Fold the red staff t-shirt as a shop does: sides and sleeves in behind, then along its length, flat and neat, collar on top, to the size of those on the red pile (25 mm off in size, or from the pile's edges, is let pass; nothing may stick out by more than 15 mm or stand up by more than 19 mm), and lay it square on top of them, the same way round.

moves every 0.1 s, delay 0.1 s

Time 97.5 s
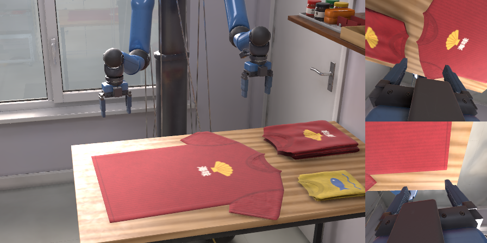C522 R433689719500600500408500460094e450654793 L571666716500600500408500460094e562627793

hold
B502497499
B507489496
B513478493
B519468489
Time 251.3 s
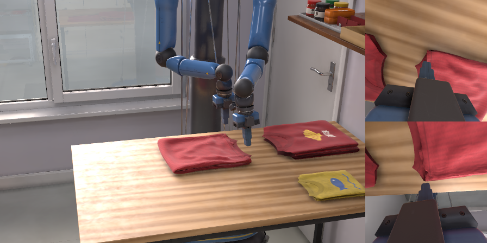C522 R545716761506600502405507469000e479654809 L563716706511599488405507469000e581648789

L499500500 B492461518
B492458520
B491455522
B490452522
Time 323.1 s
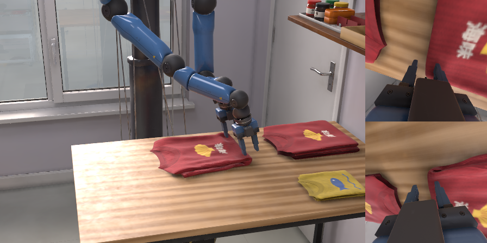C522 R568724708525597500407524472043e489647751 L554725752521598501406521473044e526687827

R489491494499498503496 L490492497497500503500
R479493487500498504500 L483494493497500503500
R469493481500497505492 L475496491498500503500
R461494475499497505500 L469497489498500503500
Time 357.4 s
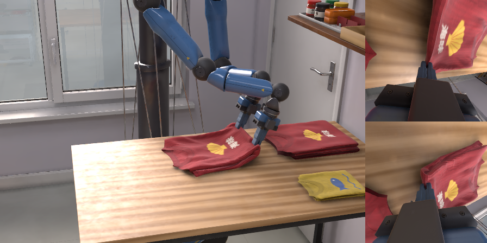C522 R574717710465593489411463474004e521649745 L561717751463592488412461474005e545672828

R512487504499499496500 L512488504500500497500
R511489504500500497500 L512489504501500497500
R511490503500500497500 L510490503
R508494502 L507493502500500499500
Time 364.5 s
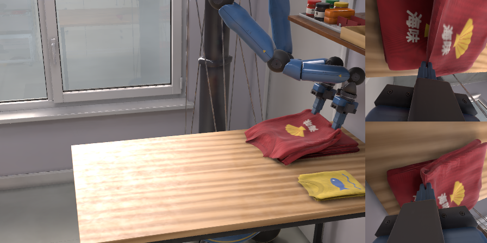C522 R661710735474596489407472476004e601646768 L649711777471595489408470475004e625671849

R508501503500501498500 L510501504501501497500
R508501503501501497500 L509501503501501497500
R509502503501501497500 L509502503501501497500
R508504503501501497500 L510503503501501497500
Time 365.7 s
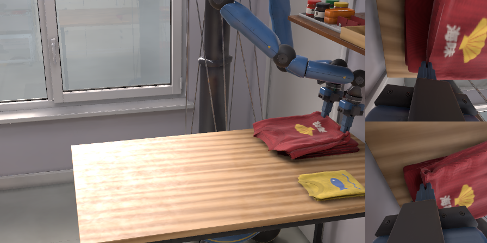C522 R672716739485599492404484477004e606640768 L661716780483598493404482477004e626671849

R506505502501500497500 L506505502501500497500
R505504502 L505504502
R504504501500500498500 L504504502500500498500
R503503501 L503503501
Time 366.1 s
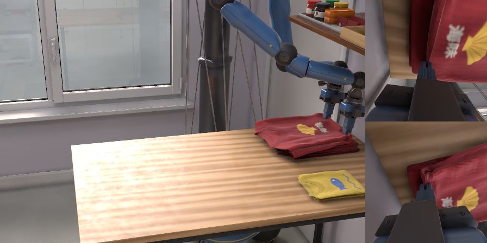C522 R674718740488599493404487477004e608638767 L664718781486599494404485477004e626671850

R502502501
hold
L500500500
R500500500
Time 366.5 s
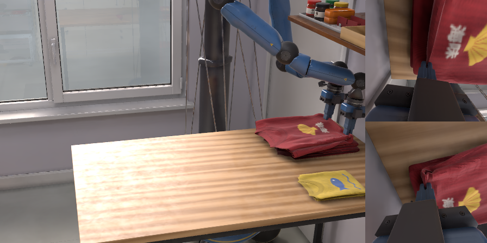C522 R675719740489599493403488477004e609637767 L665719781487599494404486477004e626671850

hold
hold
hold
R501500500 L501500501
R502501500 L502500501
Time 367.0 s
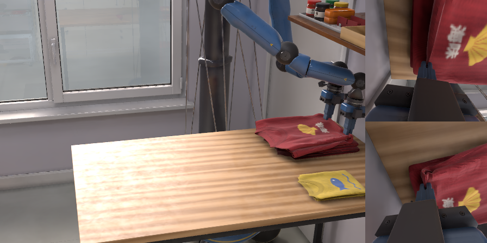C522 R675719740489599493403488477004e609637767 L664719781487599494404486477004e626671850

hold
L501499500
hold
hold
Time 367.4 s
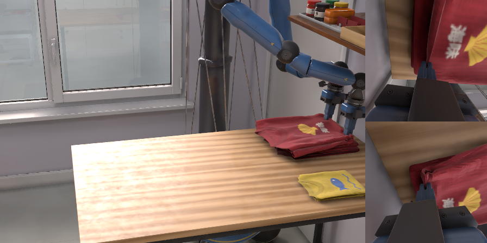C522 R676719740489599493403488477004e609636767 L665719782487599494404486477004e626671850

R502500500501500499500 L501500500501500499500
R503500500501500498500
R504500501501500497500 L503500501501500498500
R504501502501500496500 L504500502501499497500
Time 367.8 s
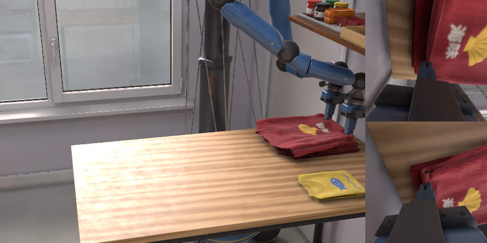C522 R676719740491599494403490477004e609636767 L665719782488599495404487477004e626671849

R505501501501500496500 L504501502501499497500
R505501501502499496500 L505501501501500496500
R506502502502499495500 L505501501501500496500
R505503502501500495500 L504502501501499497500
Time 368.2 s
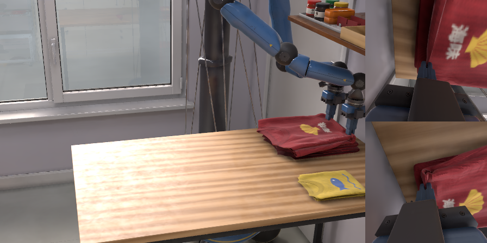C522 R678719741496600496403496476004e608638767 L667719782493600496403493476004e626671849

R505502501501500496500 L504502501501499497500
R505503501501499496500 L504502502502500496500
R506504502501499496500 L504503502502500496500
R505505502501500496500 L504504501501500496500
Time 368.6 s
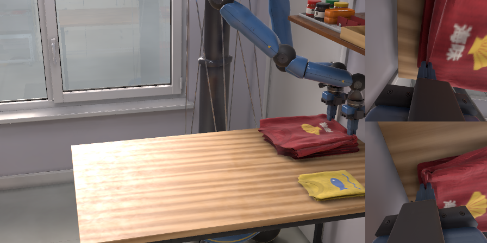C522 R680720741502600497403501475005e606640767 L669720783498600498403498475004e626671849

R505506501502500496500 L504505501501499497500
R504507501502500496500 L503505501501499497500
R504506501501500497500 L503503500
R503506501 L502502500501500498500
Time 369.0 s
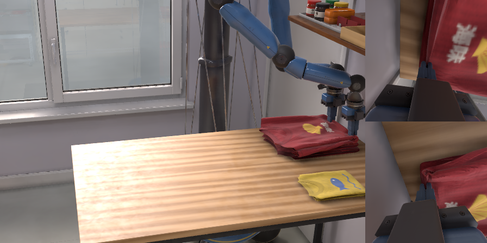C522 R682721742507600499403506475005e605641767 L670722783503600500403503474004e625671850

R502506500 L502502500
R502505500500500499500
L502501500500500500500
hold
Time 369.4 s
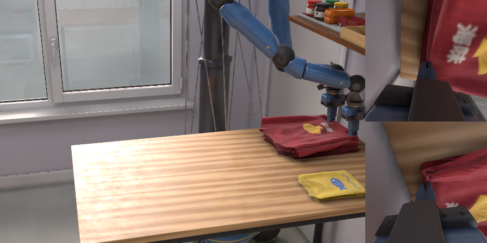C522 R682721742507600499403507475005e605641767 L670722783504600500403504474004e625671850

hold
R501505500500500499515 L501501500500500500517
R502503500 L502500500
R502501500500500500521 L503498500500500500523
R504501500 L504497500
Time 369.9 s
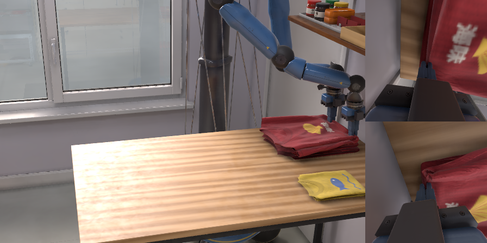C522 R682721742508600499403507475005e605642767 L670722783504600500403504474004e625671850

R505500501 L505497500
R504496501 L504496501
R502494501 L502494502
R501491501 L501491501
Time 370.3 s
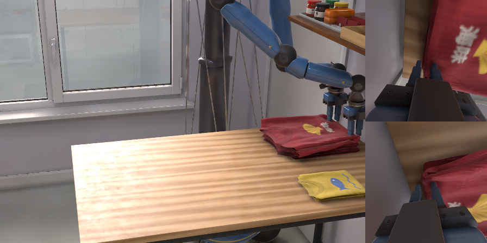C522 R684721742508600499403507475026e606640767 L673721784504600500403504474027e626671850

R500487500 L500487500
R497484499 L497484499
R494482498 L494482498
R489483497 L490482497
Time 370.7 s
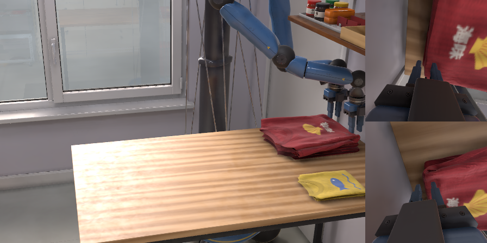C522 R684715742508600499403507475026e605642767 L672715784504600499403504474027e626671849

R486486497 L486485496
R486490497 L486490496
R489494497 L489494497
R494498498 L494497499
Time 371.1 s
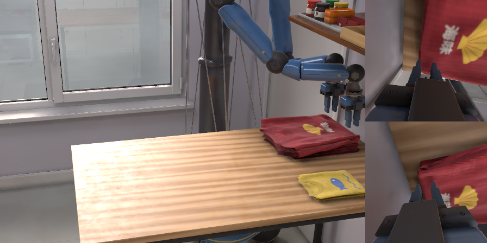C522 R679709741508600499403508475026e599648768 L668709782504600500403504474027e625671849

R498500500
hold
hold
R501499498 L499500502
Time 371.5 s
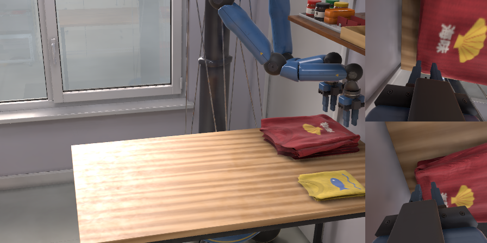C522 R677709741508600499403507475026e597650768 L665708782504600500403504474027e624671849

R503499497500499499496 L498500504500500500496
R505500494499499498500 L497501508499500500500
R506502493498500498493 L497502511498500500493
R506502492498500497500 L497504512
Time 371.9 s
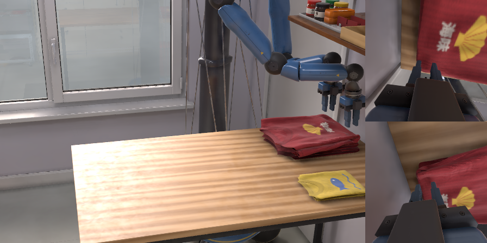C522 R678708740509600499404508474026e598649768 L665708783504600499403504474027e623671851

R506503492498499497496 L497505511499499499496
R506505493499499497500 L498505509499499499500
R506505493499499497500 L498506508
R505506494 L498507507
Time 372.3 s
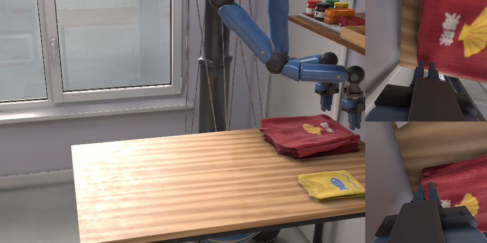C522 R681710736513599496404511473015e599648766 L664710788505600497404504474016e621673856

R504508495499500499500 L499508507500499501500
R503509496499499499500 L500509505
R502510498499499499500 L500509503501499500500
R501509499 L499509501
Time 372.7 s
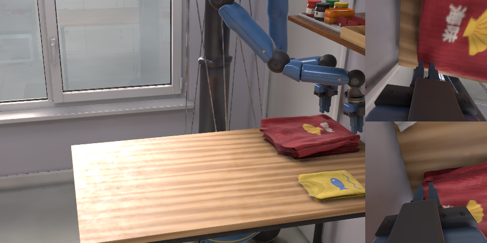C522 R683714733515599495405513472015e600646765 L663714791504600497404503473016e619673859

R500508500 L499508500
R500507500 L500508500
R500506500 L500507500
R500504500500500500497 L500505500500500500497
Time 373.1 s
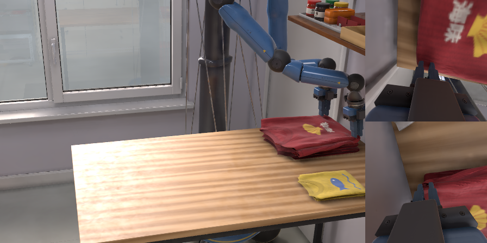C522 R683718733516599494405514472015e601645765 L663718792504600498404503472016e619673859

R500503500500500500508 L500503500
R500503500 L500502500
R499503500 L500503500500500500508
R499503500 L500503500
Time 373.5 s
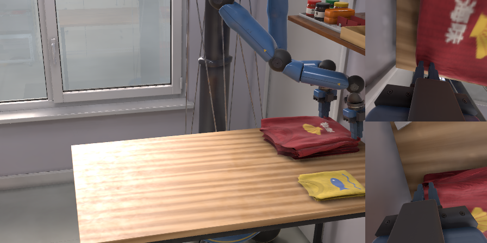C522 R683719733516599494405514472015e601644765 L663720792504600498404503472013e619673859

R500503500 L500503500
R500502500 L500502500
R500502500 L500502500
R500502500 L500502500
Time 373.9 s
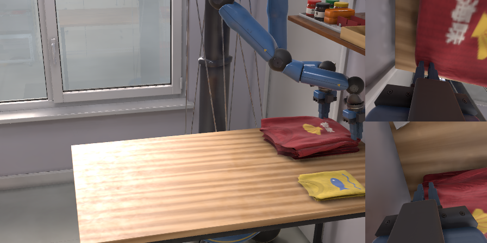C522 R683720733516599494405514472014e601644765 L663721792504600498404503472014e619673860

R500502500 L500502500
hold
hold
hold
